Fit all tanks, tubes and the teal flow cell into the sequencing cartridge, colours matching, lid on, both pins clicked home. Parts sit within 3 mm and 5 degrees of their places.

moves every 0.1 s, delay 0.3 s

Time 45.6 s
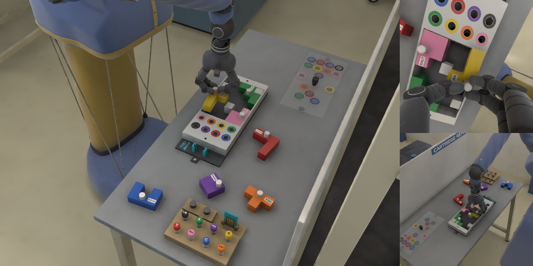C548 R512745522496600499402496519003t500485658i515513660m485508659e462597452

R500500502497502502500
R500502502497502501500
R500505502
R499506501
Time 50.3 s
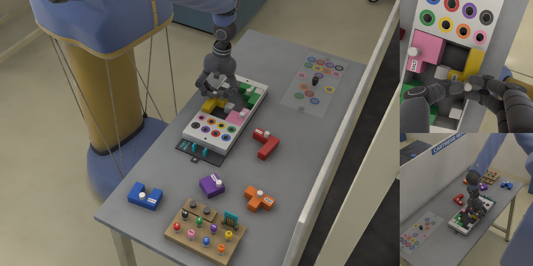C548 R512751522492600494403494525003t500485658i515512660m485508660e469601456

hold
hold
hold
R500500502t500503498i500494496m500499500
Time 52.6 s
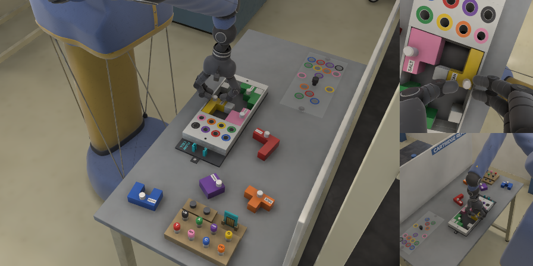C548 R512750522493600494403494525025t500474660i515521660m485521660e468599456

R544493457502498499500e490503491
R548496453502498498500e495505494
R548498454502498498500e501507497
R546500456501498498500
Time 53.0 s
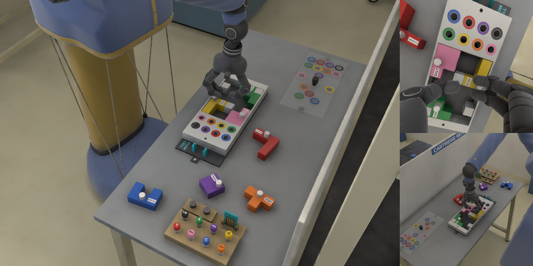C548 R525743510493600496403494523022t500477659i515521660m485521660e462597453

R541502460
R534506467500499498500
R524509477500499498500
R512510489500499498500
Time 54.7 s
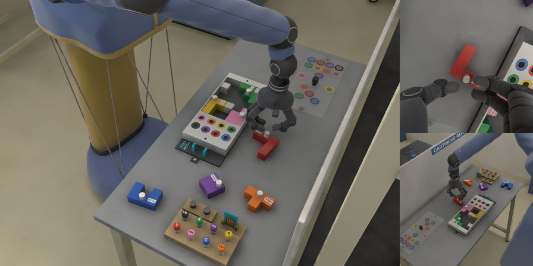C548 R554750480497600501402497519021t500477659i515521660m485521660e466610449

R500508503
R500503501
hold
hold
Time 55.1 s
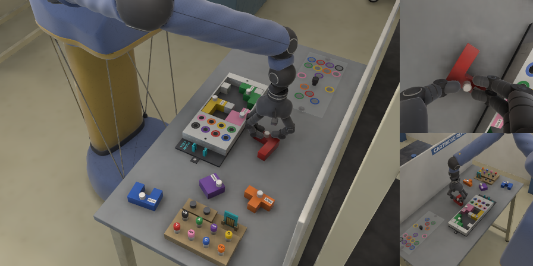C548 R554756480496600501402496519021t500477659i515521660m485521660e468614448

hold
R500499502t500503500i500496500m500496500
Rt500504500i500495500m500495500
Rt500504500i500495500m500495500
Rt500504500i500495500m500495500
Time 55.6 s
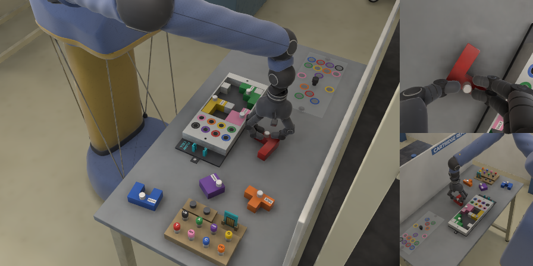C548 R554756480497600501402497519020t500478658i515521660m485520660e468614448

Rt500503500i500495500m500495500
Rt500503500i500495500m500495500
Rt500498500i500495500m500500499
Ri500495500m500501499
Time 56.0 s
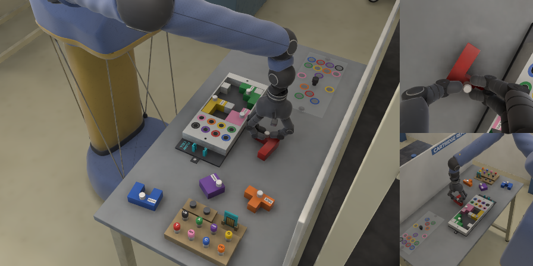C548 R554756480497600501402497519010t500482659i515514660m485515661e468614448

Rt500500499i500500499m500498499
Rt500504499i500499499m500495499
Rt500506498i500498498m500494498
Rt500505499i500498499
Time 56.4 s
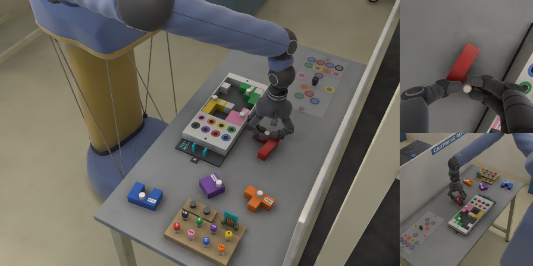C548 R554756480497600501402497519009t500481658i515510660m485515660e468614448

R500497501t500504498m500496498
R500487501t500504498i500498499m500495498
R500474501t500505497i500497498m500494497
R499463502
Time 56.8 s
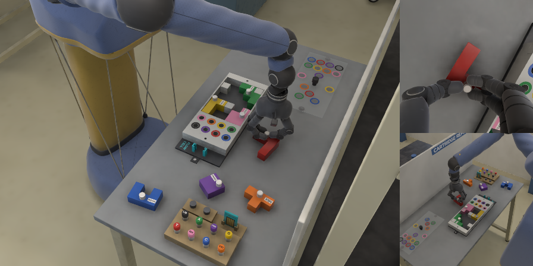C548 R554756480497600501402497519006t500483658i515510659m485513660e468614448

R498460504500502500500
R496464509500507500500t500506497i500497498m500493496
R493473517500513500500i500496498e494488502
R489483526500520500500t500507497m500492496
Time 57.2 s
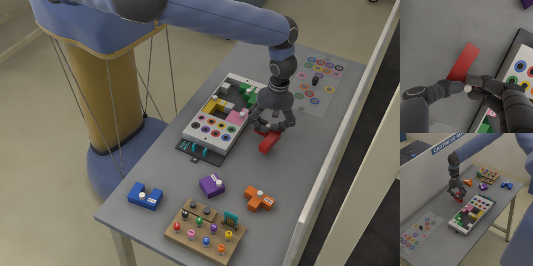C548 R554745480497600501402497519005t500484658i515509659m485513660e465609448

R485489534500527501500t500508496i500495498m500491495
R482494538500531501500
R481497540500533500500e500509496
R481499541500534500500e502509497
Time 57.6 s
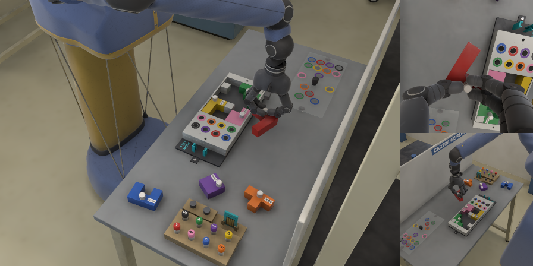C548 R549735490498600501412497547004t500484658i515508659m485513660e460604448

R481499542500534500500e504510498
R482499541501533500500e505511498
R482500539501532501500
R483503536501530501500
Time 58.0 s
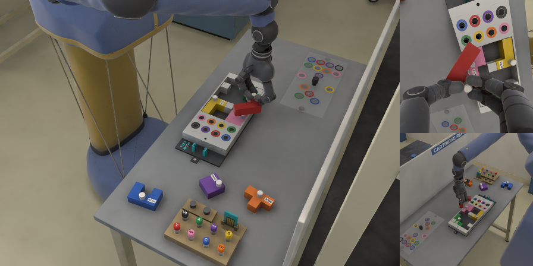C548 R541735507499600501445498584004t500485658i515508659m485513660e461607447

R485506532501526501500
R488512526501521501500
R491517520501515500500e509517500
R496517511500508500500t500507497i500496499m500490495e507513500
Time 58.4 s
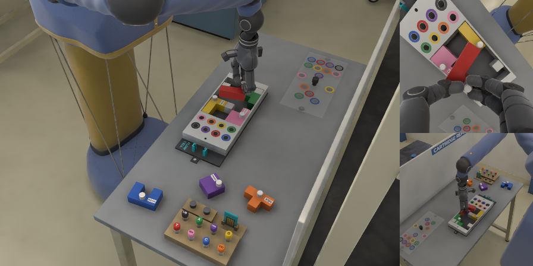C548 R534736520500600502482498598004t500485658i515508659m485513660e463610447

R499513504e504510499
R500506501
hold
hold
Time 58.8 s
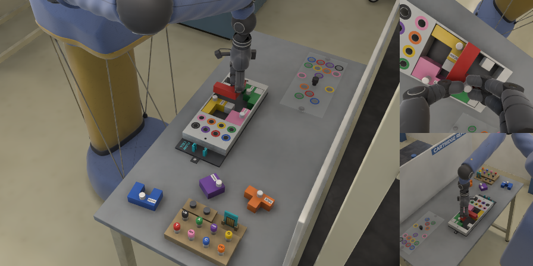C548 R532744527500600503501497600003t500485658i515508659m485513661e468616448

hold
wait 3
R500501502502500501500
R501504503503499501500m500490493
R501506503503499501500
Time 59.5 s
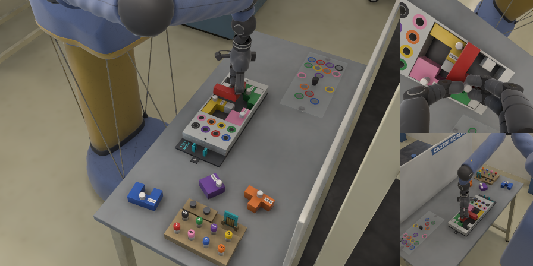C548 R531744527500600503500497600003t500484658i515508659m485513661e468617448

R501506503
R500506502501500500500
R500506501
R500503501
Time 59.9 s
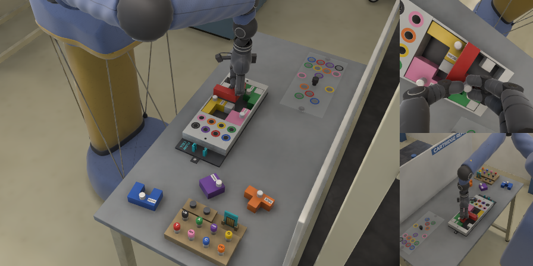C548 R532746528499600507500493600003t500484658i515508659m485513661e468620446

hold
R500499502
hold
R499500501
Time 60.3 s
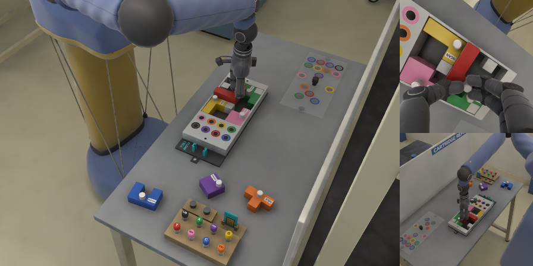C548 R532749528499600508500492600003t500484658i515508659m485513661e468622446

R499506501
R500512501
R500512501
R500509501
hold
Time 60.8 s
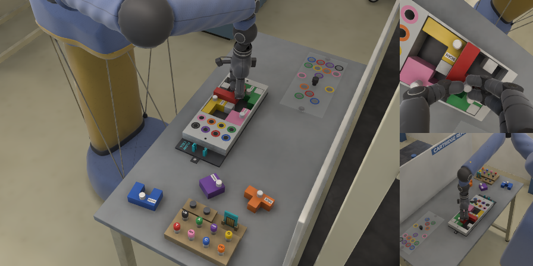C548 R532750528499600507500493600003t500484658i515508659m485513661e468623445

hold
hold
R500500501t500505497i500498499m500492495
Rt500502500i500499500m500497499
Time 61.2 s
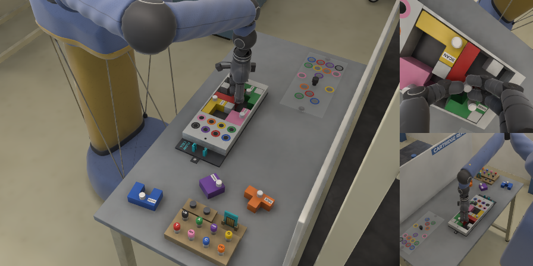C548 R532754527499600507500493600003t500485658i515508659m485512660e469626445

Rt500499500i500501500m500501500
Rt500498500i500502500m500502500
Rt500496500i500504500m500504500
Rt500495500i500505500m500504500
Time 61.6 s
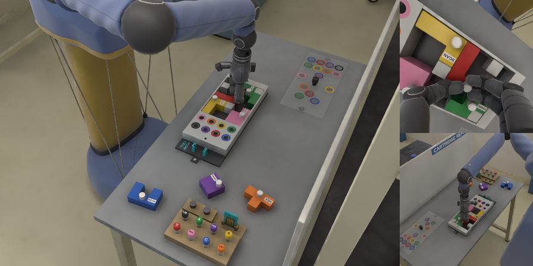C548 R532754527499600507499492600004t500484658i515508659m485513660e469626445

R500499502t500491501i500513500m500508499
Rt500491502i500513501
Rt500492502i500508501m500504500
Ri500502501
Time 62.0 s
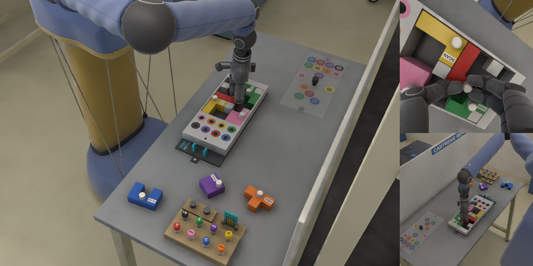C548 R532755527499600507499493600009t500482657i515511659m485516660e469626445

Ri500499500
Rm500499500
hold
R500499501
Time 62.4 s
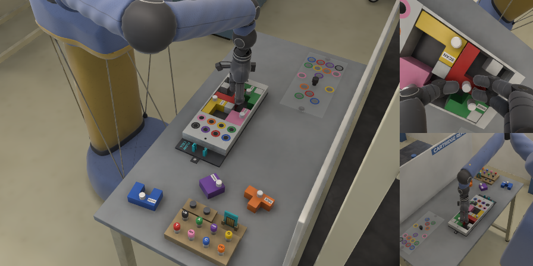C548 R532754528499600507499493600025t500474658i515521660m485521660e469626445

R500497501t500499502
R499489501t500500502e496492499
R499479499t500501501e492485499
R498475490t500505499e484483494
R495477478
R492482461499499500500
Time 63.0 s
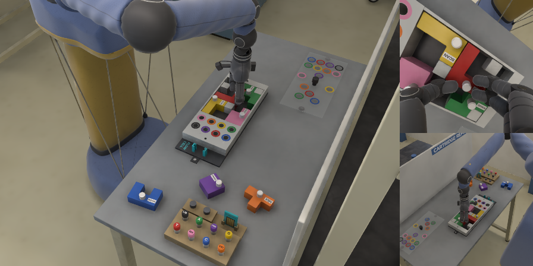C548 R531751527499600507500493600026t500473660i515521660m485521660e468622445

R489489448499498500500
R487494441499498500500e455497477
R487497437499498500500e455498479
R487498436499498500500e457499482
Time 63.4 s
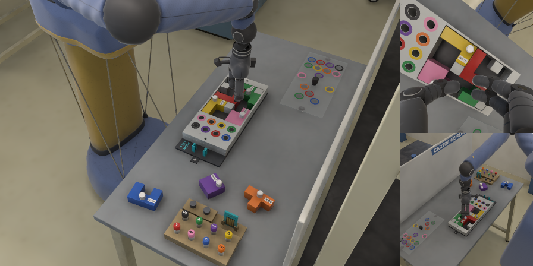C548 R529743514499600507498493600022t500477659i515521660m485521660e454618438

R486499436498498500500e458500484
R486498436e460501486
R487498435498498500500e462502487
R487499435498498500500e467502490
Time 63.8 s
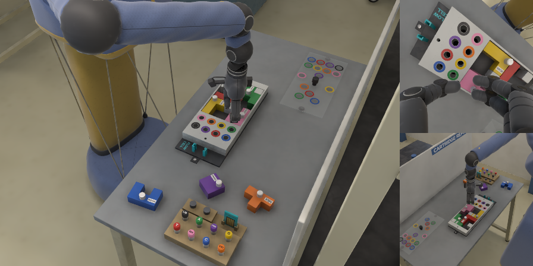C548 R523742487499600507495493600021t500477659i515521660m485521660e435617430

R486500436498498500500e468503491
R487500440e473504493
R489500446498498500500e480503495
R490503454e486504496
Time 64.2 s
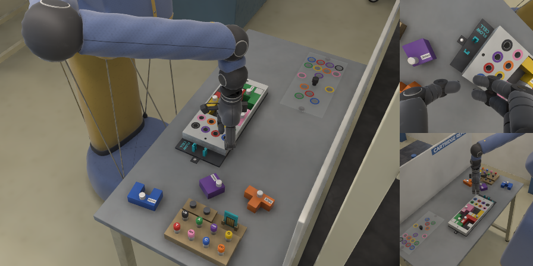C548 R518742458499600505492495600021t500477659i515521660m485521660e419617425

R492506464498499499500
R496509479
R498509491
R500505498
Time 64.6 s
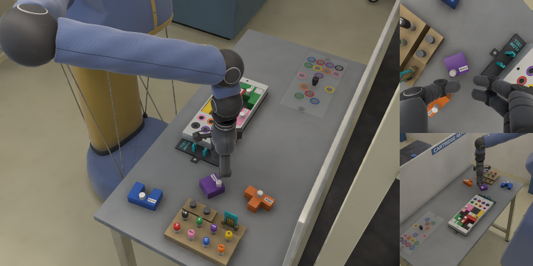C548 R513744435499600505490495599021t500477659i515521660m485521660e411619423

R500501501
hold
hold
hold
